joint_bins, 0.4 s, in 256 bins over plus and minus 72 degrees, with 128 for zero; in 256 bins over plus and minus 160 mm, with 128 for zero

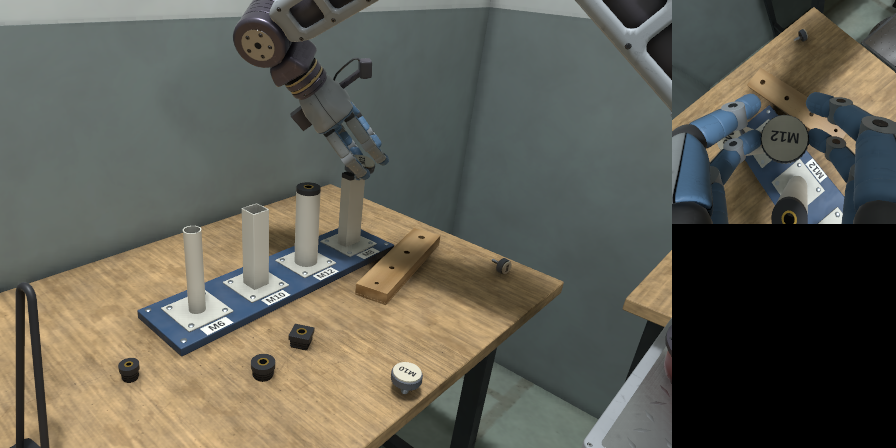R joints -16 43 78 -28 91 -116, 854 35 973, -32 -57 -75, -78 61 -13, 38, tips 18 -27 147, 18 27 146, -18 29 147, -18 -28 147. Torso joints 357. Base. Camera 318 695 1261, 60 -67 -44, -72 -69 6

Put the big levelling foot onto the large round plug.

123 146 97 121 150 110 77 128 128 128 128 128 128 128 127 127 128 129 128 128 128 128 128
